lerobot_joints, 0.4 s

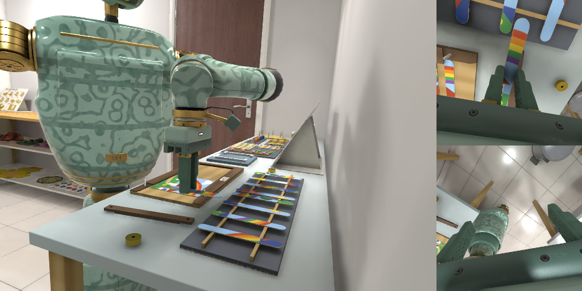R joints 124 52 -93 81 -130 138 158, 529 -355 324, 0 0 -100, 0 -100 0, 110. L joints 89 28 -89 101 112 -106 -34, 480 92 72, 2 0 -100, 63 -78 1, 17. Torso joints 273. Base. Camera 946 -106 240, -86 48 -16, 48 87 5
{"right_j1.pos": 124.3, "right_j2.pos": 52.1, "right_j3.pos": -92.9, "right_j4.pos": 81.3, "right_j5.pos": -130.1, "right_j6.pos": 138.3, "right_j7.pos": 158.1, "right_grip.pos": 100, "left_j1.pos": 89.0, "left_j2.pos": 27.7, "left_j3.pos": -88.8, "left_j4.pos": 101.4, "left_j5.pos": 112.2, "left_j6.pos": -106.2, "left_j7.pos": -33.6, "left_grip.pos": 16, "t1.pos": 273.0, "forward.pos": 0.0, "left.pos": 0.0, "turn_left.pos": 0.0}

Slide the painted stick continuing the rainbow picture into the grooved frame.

{"right_j1.pos": 124.3, "right_j2.pos": 52.1, "right_j3.pos": -92.9, "right_j4.pos": 81.3, "right_j5.pos": -130.1, "right_j6.pos": 138.3, "right_j7.pos": 158.2, "right_grip.pos": 100, "left_j1.pos": 87.8, "left_j2.pos": 29.8, "left_j3.pos": -95.0, "left_j4.pos": 122.2, "left_j5.pos": 107.4, "left_j6.pos": -104.0, "left_j7.pos": -14.3, "left_grip.pos": 11, "t1.pos": 273.0, "forward.pos": 0.0, "left.pos": 0.1, "turn_left.pos": 0.0}
